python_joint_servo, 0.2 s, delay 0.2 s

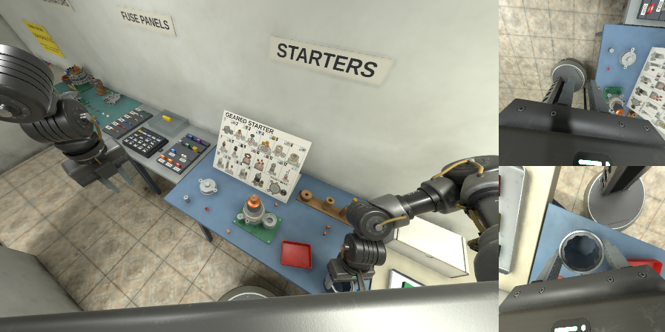R joints 65 46 -124 132 -61 -32 -10, 189 -301 75, -25 0 -97, 1 100 0, 72. L joints -46 140 38 129 -54 13 34, 420 319 356, 0 0 -100, 72 -69 0, 26. Torso joints 937. Base. Camera 126 -6 776, 62 -4 -78, -6 -100 0
right.servo_j([1.141, 0.803, -2.163, 2.300, -1.070, -0.556, -0.176])
right.gripper.move(0.072)
left.servo_j([-0.801, 2.444, 0.655, 2.254, -0.948, 0.227, 0.594])
left.gripper.move(0.026)
torso.move(0.937)
base.move(0.000, 0.000, 0.000)

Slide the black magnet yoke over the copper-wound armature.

right.servo_j([1.344, 0.628, -2.088, 2.377, -1.191, -0.341, 0.111])
right.gripper.move(0.063)
left.servo_j([-0.800, 2.444, 0.655, 2.257, -0.948, 0.226, 0.596])
